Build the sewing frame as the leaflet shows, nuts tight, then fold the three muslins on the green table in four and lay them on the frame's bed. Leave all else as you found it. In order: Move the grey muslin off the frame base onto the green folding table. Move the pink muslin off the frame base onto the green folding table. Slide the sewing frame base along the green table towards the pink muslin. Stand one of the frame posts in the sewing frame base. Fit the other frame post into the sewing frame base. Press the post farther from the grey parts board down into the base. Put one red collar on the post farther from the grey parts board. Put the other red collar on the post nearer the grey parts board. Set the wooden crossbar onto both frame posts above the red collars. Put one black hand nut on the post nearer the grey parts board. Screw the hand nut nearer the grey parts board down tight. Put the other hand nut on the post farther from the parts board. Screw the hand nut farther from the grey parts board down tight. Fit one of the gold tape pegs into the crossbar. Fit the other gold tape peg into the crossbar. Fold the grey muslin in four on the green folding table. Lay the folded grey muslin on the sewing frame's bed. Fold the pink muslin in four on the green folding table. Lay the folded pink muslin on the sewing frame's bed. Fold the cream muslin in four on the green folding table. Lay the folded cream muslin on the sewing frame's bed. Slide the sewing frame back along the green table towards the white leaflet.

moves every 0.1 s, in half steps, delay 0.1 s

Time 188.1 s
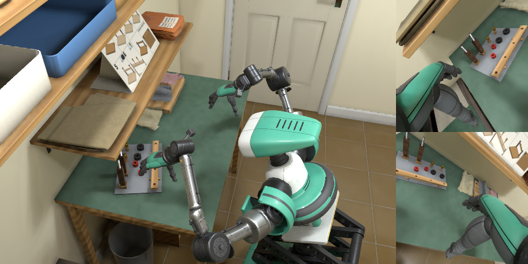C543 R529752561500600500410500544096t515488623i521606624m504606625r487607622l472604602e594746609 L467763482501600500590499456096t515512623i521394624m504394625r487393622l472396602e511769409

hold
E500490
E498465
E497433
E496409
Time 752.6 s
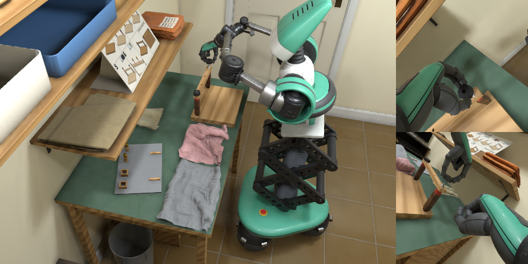C543 R535782728461586468432450447000t535565602i520542564m505540564r490538559l478537555e641762720 L519771689500600500590500456029t516476624i524432625m506432625r490457556l478458551e537722591

L500506500498500500500
L500510500
L500510498498500500500
L500510498498500500500
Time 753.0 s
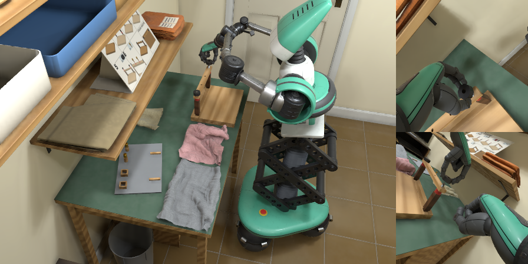C543 R535782728461586468432450447000t535565602i520542564m505540564r490538559l478537555e641762720 L519772689500600499590500456029t516476624i524432625m506432625r490457556l478458551e537722592

L500508498
hold
hold
L500500500
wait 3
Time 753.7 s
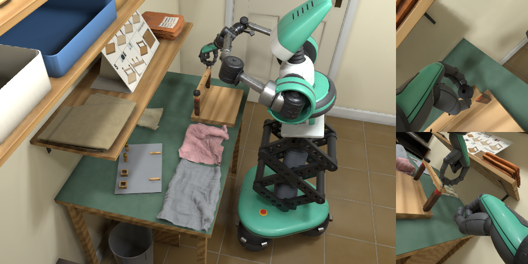C543 R535782728461586468432450447000t535565602i520542564m505540564r490538559l478537555e641762720 L519774689500600499590500456029t516476624i524432625m506432625r490457556l478458551e537723592

L500500500
L500502500
L502504500e498516502
L502506500e498518500
L500506498e498512500
L500506498e498508500
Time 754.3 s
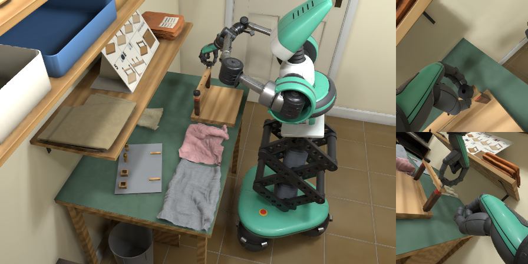C543 R535782728461586469432450447000t535565602i520542564m505540564r490538559l478537555e641762720 L519774689500600499590499456029t516476624i524432625m506432625r490457556l478458551e537725592

L500506500
L500506500
L500504500
hold
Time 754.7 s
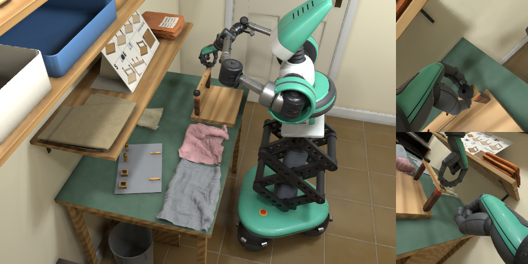C543 R535782728461586468432450447000t535565602i520542564m505540564r490538559l478537555e641762720 L519776689500600499590500456029t516476624i524432625m506432625r490457556l478458551e537727592

L500502500
hold
hold
hold
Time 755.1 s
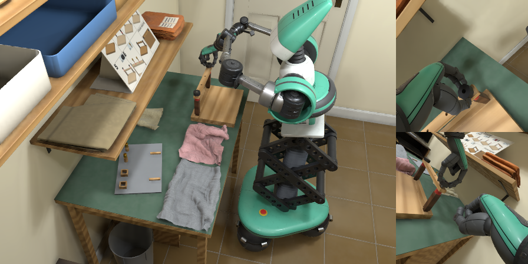C543 R535782728461586468432450447000t535565602i520542564m505540564r490538559l478537555e641762720 L518776689500600499590500456029t516476624i524432625m506432625r490457556l478458551e537727592

L502498498
L502500498
L500502500
L500504500
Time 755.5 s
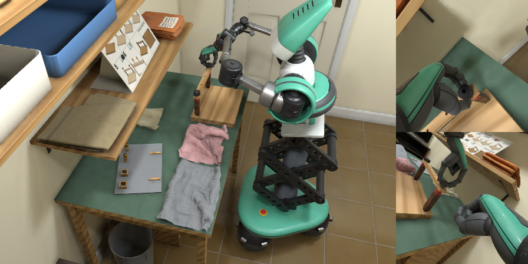C543 R535782728461586468432450447000t535565602i520542564m505540564r490538559l478537555e641762720 L519776689500600499590500456029t516476624i524432625m506432625r490457556l478458551e537727592

L500504500
hold
hold
L502502500498516500500
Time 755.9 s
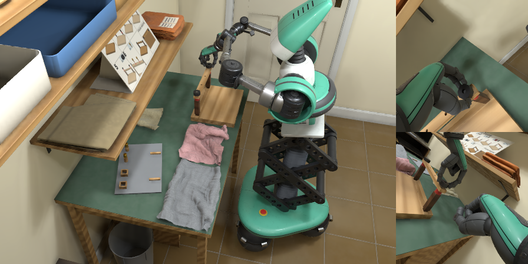C543 R535782728461586469432450447000t535565602i520542564m505540564r490538559l478537555e641762720 L519777689500600499590500456029t515476624i524432625m506432625r490457556l478458551e537727592

L500502500498530500500
L500502498500538498500
L500502498500538498500
L500502500500538500500
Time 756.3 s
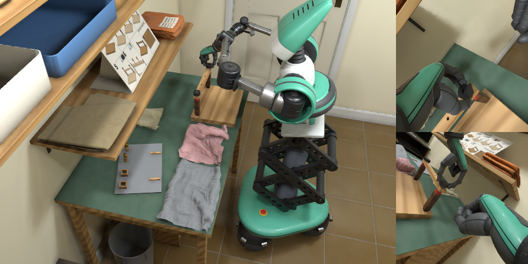C543 R535782728461586468432450447000t535565602i520542564m505540564r490538559l478537555e641762720 L519777689500600498579499439029t516476625i524432625m506432625r490457556l478458551e534728589

L500502500500538500500
L502502500500540500500t499490498i500505499e486506478
L502504500500540500500
L500504500500538500500
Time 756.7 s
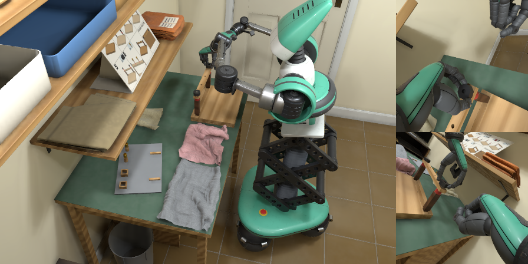C543 R535782728461586468432450447000t535565602i520542564m505540564r490538559l478537555e641762720 L519777689499600498560499420029t516476625i524432625m506432625r490457556l478458551e531730584

L500502500500538500500
L500502500500538500500
L500504500500538500500
L500504500500538498500
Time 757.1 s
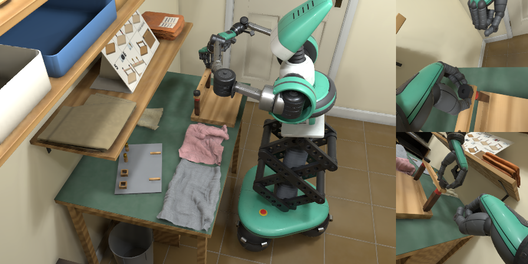C543 R535782728461586468432450447000t535565602i520542564m505540564r490538559l478537555e641762720 L519777689498600499537500407029t515476624i524432625m506432625r490457556l478458551e530732582

L500504500500540498500
L500504500500540500500e500502500
L500504500500538500500
L500504498498538500500e503498508
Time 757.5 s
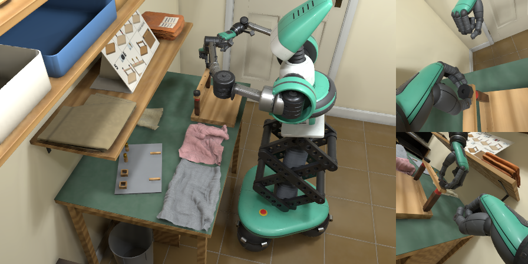C543 R535782728461586469432450447000t535565602i520542564m505540564r490538559l478537555e641762720 L519777689498600499511500401029t515476624i524432625m506432625r490457556l478458551e529735581

L500504500498540500500
L500504500500540500500e509498517
L500504500500538500500
L500504498500538500500e512498526
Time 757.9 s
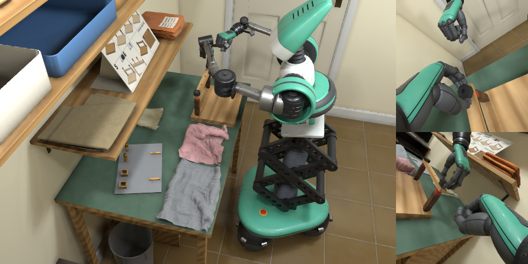C543 R535781728461586469432450447000t535565602i520542564m505540564r490538559l478537555e641762720 L519777689498600500484499401029t515476624i524432625m506432625r490457556l478458551e531734584

L500504500498536500500
L498504500498524500500
hold
hold
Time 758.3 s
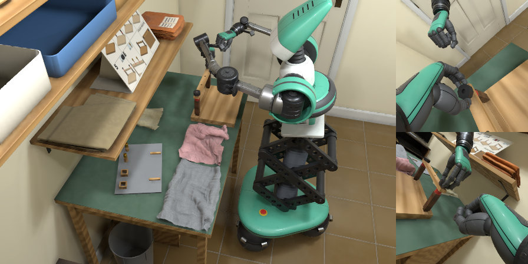C543 R535782728461586468432450447000t535565602i520542564m505540564r490538559l478537555e641762720 L519777689498600500464499407029t515476624i524432625m506432625r490457556l478458551e534734588

hold
Lt500495499i499502500m500503499
Lt500501500i500501500m500501500
Li500499500m500499500
Lt500501500i500498500m500498500
Lt500502500i500497500m500497500
Lt500503500i500497500m500497500
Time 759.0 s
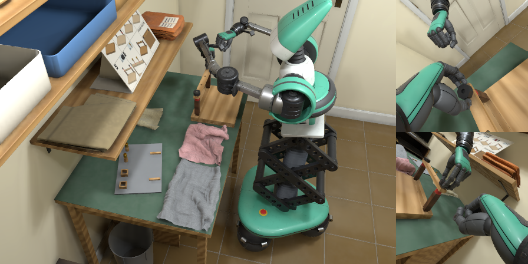C543 R535782728461586468432450447000t535565602i520542564m505540564r490538559l478537555e641762720 L518778689498600499464499407032t515477625i524430625m506431625r490457556l478458551e534734589

Lt500507500i500493500m500492500r500501504l501502502
Lr500501503l500501503
Lt500504500m500495500r500502507l501502505
Li499499500r500501504l500501503
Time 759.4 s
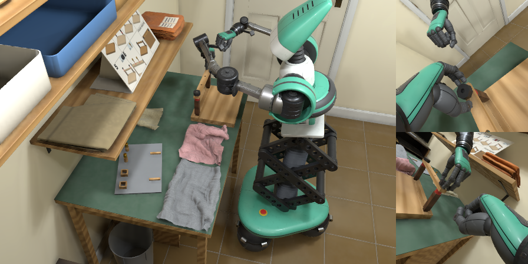C543 R535782728461586468432450447000t535565602i520542564m505540564r490538559l478537555e641762720 L518778689498600499464499407044t515483625i524424625m506423625r490458558l478459553e534735589

hold
Lr500500502l500500502
Lr500500502
Lr500500502
Lr500500502l500500502
hold
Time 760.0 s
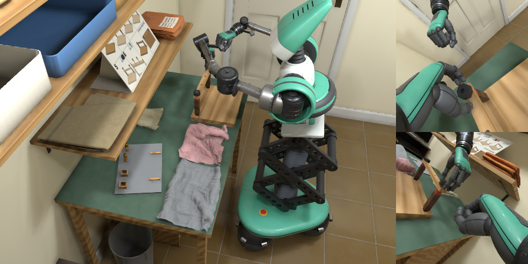C543 R535782728461586468432450447000t535565602i520542564m505540564r490538559l478537555e641762720 L518778689498600499464499407047t515485625i523423625m506422625r490459564l478460558e534735589

hold
Rt499499502i500497504m500500501 Lr500501501l501501501
Rt499486512i500492523m500498512
Rt494460523i501512552m500510541r500500502l500500501
Rt485442521i504550558m500541557r500501504l500501502
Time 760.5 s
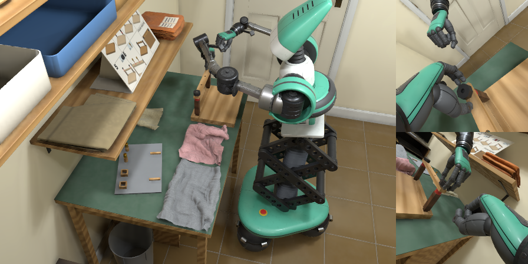C543 R535782728461586468432450447000t535557610i520536576m505538571r490538559l478537555e641762720 L518778689498600499464499407047t515485625i523423625m506422625r490460566l479461560e534735589

Rt484443510i505569539m501565547r500502506l501501502
Rt486457499i502552510m501557521l501500502
Rt492477496m501532503r500500502l501500502
Ri499508498m500511499r500501501
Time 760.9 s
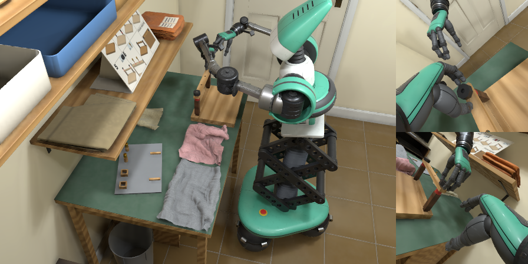C543 R535782728461586468432450447092t518494625i524601626m506600626r490540565l479538557e641762720 L518778689498600499464499407047t515485625i523423625m506422625r490460566l479461560e534735589

Rr500501501l500501501
Rl500501501
Rt500506501i500495500m500494500l500501501 L500494500
Rt500511502i501489501m500489500 L500488500502498498500e498488498
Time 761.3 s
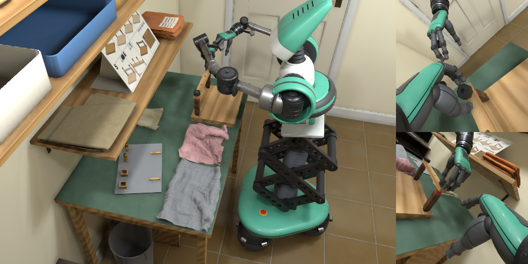C543 R535782728461586468432450447096t515488623i523604625m506606625r490540566l479539559e641762720 L518778689498600499464499407047t515485625i523423625m506422625r490460566l479461560e534735589

Rt500513501i501490500m500488500 L500480500502496498500
Rt500512500m500488500 L500474498502496498500
Rt500510500i500494499m500488500 L500472498500494498500
Rt499511500i500490500m500488500 L499476496500490498500
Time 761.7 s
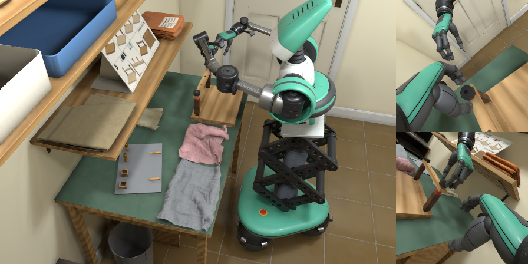C543 R535782728461586468432450447073t515503625i524592626m506591625r490540566l479539559e641762720 L518774689500600500466500406047t515485625i523423625m506422625r490460566l479461560e533732588

Rt500505500i500489500m500495500 L498478486500486498500
Rt500503500i500496500m500495500 L494478473502482500500
Rt500503500i500497500 L489478457500478500500
L489480441500476500500
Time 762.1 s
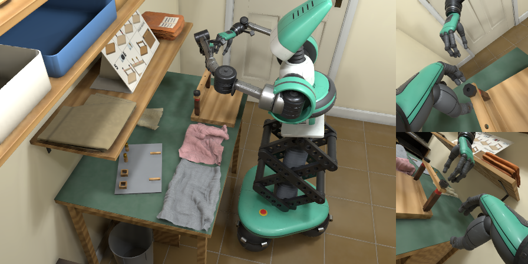C543 R535782728461586468432450447056t515510625i524582626m506582626r490540566l479539559e641762720 L517769686500600501477501403047t515484625i523423625m506422625r490460566l479461560e530730583

Rt501514498i499492499m500493498r500500498l500500498 L487484429500476500500e468478414
Rt500500499i500499500m500499500r499500500l500500501 L486486421500476500500e473478409
Rt500498500i500501500m500501500l500500501 L484490422500476498500e480480414
Rr500500501 L485496428500476498500e488484421
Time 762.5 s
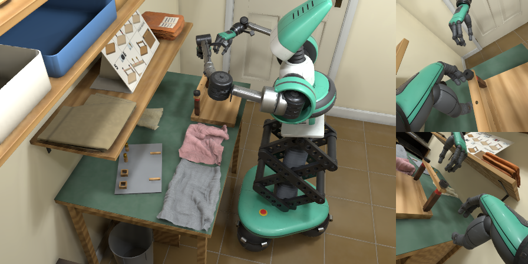C543 R535782728461586468432450447045t515517624i524578625m506578625r490540565l479539559e641762720 L514766671500600500494500400047t515484625i523423625m506422625r490460566l479461560e524725566

L485498433500478498500
L486498435500480500500
L486500435500480500500
L486500435500480500500
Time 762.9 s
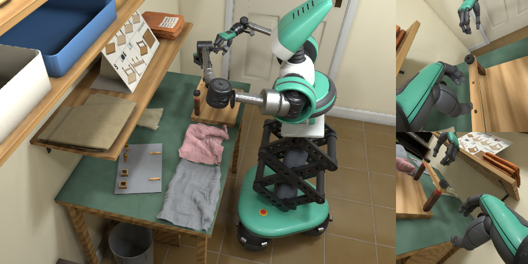C543 R535782728461586468432450447052t515513624i524580626m506580625r490540566l478539560e641762720 L511766657500600501510501401047t515484625i523423625m506422625r490460566l479461560e522723550

L485500433498482498500e506488436
L485502433498482498500
R500498498 L486500435498480500500
R499494496502498500500 L488500435500480500500
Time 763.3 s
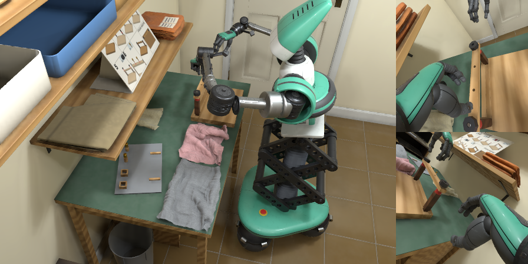C543 R535782728461586468432450447052t515513624i524580626m506580625r490540566l478539560e641762720 L508766644500600501524501403047t515484625i523423625m506422625r490460566l479461560e523721537

R497492492 L486500435500480500500
R496490490504496497500 L486500435500480500500
R494488487503496495500 L484500438498480500500e520494446
R494484485505496495500 L484502438500480498500e522498446
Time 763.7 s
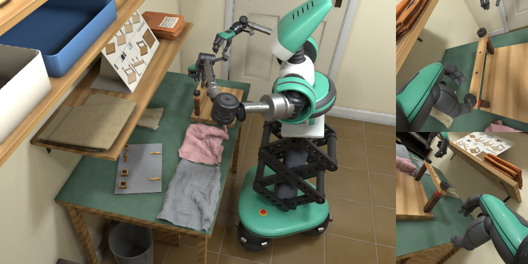C543 R534780727463587469432452445052t515513624i524580626m506580625r490540566l478539560e640761720 L505766630500600501538501408047t515484625i523423625m506422625r490460566l479461560e526721524

R493480483505496495500 L484504440500482498500e522498450
R491478479505494495500 L484510440498482500500
R489476480505492493500 L482510440498480500500
R491478479505492493500 L480518440500480500500
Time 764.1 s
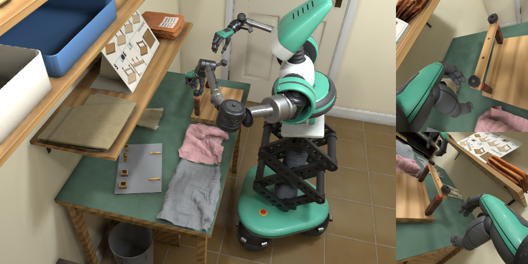C543 R533776723467590471432456441052t515513624i524580626m506580625r490540566l478539560e639757722 L501767618500600500550501414047t515484625i523423625m506422625r490460566l479461560e531721513

R490480477505494493500 L479524443500480500500
R490482477505494495500 L479530443500482500500
R490484477507494495500 L477532445500482500500
R491486479507492493500 L475536445500480500500
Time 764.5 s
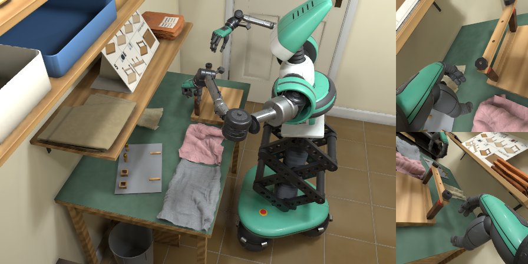C543 R531773719473592474434462436052t515513624i524580626m506580625r490540566l478539560e636750725 L496772605500600501562501421047t515485625i523423625m506422625r490460566l479461560e536724505

R488488476505492493500e483448511 L475536447498480500500
R488490478505494493500e487460506 L475536447500480500500
R493492479505494495500e483484505 L476536449500482500500
R493492481508492497500 L474534453500484500500e519510479
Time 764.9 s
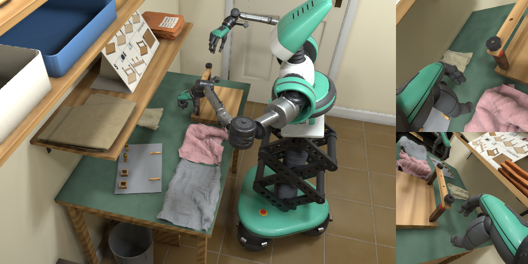C543 R529770714479595477435468431052t515513624i524580626m506580625r490540566l478539560e633741727 L491780595500600501573501431047t515484625i523423625m506422625r490460566l479461560e541728498

R491498479505492495500 L473538456498486498500e514512484
R487492480505492495500 L469534458500488500500e514506486
R489496480507494495500 L467544459500490500500
R491494479508492497500 L463542461500490500500
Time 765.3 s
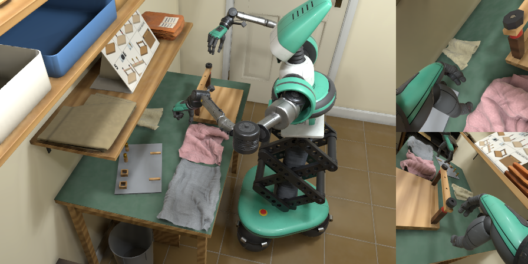C543 R527770710483596480438474426052t515513624i524580626m506580625r490540566l478539560e628746727 L485788585500600501579500438047t515485625i523423625m506422625r490460566l479461560e544730494

R491496479507492495500 L460546464498492500500
R491496479505492495500 L456544464500492500500
R489496480505494495500 L454542467500492500500
R491496479507492495500 L455538469500490502500
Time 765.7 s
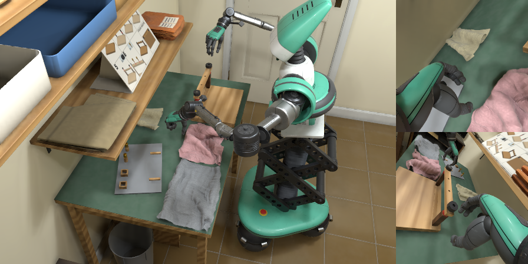C543 R525769706487598483441479422052t515513624i524580626m506580625r490540566l478539560e622750726 L476797578501600500582500443047t515484625i523423625m506422625r490460566l479461560e544733494

R491496479507492495500 L453532471500490502500
R491496479508492497500 L451526471500490500500
R491496479506492497500 L447516472
R491496479505492495500 L447510472500496502500
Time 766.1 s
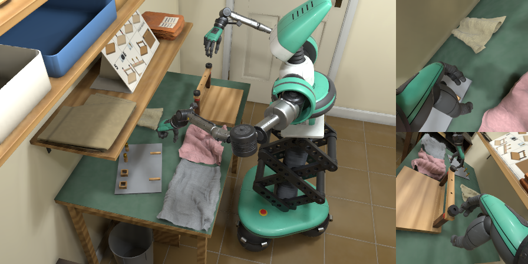C543 R523768702491599488445485418052t515513624i524580626m506580625r490540566l478539560e616753725 L466804572501600501586500449047t515484625i523423625m506422625r490460566l479461560e542735496

R491498481507494495500 L443506473
R491496479508494497500 L437504473e479498524
R490498477508492497500 L436502478
R490498477507492495500 L437500484498500500500
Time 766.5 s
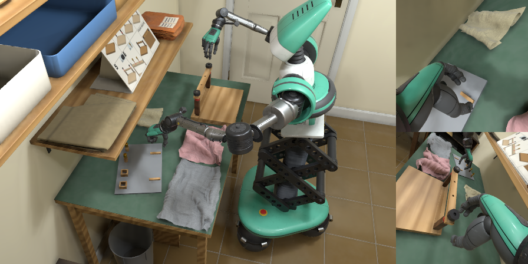C543 R521768698495600492449491415052t515513624i524580626m506580625r490540566l478539560e610754724 L454805566500600501587500450047t515484625i523423625m506422625r490460566l479461560e539736499

R491500479505492495500 L442502489
R491500479506492497500 L444500495
R493506479504492497500 L451498498
R495510479504492497500 L458498501
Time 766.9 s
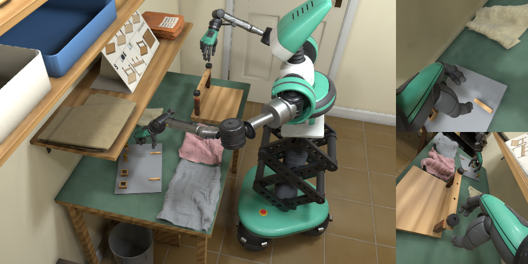C543 R519768694498600497454496411052t515513624i524580626m506580625r490540566l478539560e604755722 L442806565501600500586500450047t515484625i523423625m506422625r490460566l479461560e533737507

R495514481504494497500 L462498502
R494514485504494499500 L466498501
R494512489502496500500 L474500502
R497508492500496500500 L480500503
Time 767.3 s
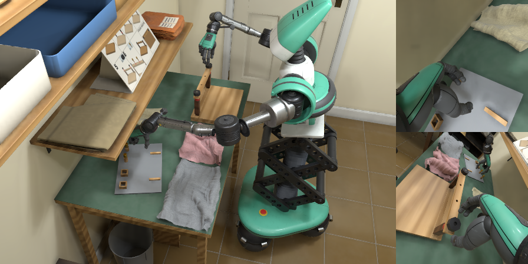C543 R518771691500600499458499409052t515513624i524580626m506580625r490540566l478539560e601756721 L434805565501600500586500450047t515484625i523423625m506422625r490460566l479461560e529739514

R499504494 L488500502
R501502496 L494498501
hold
hold
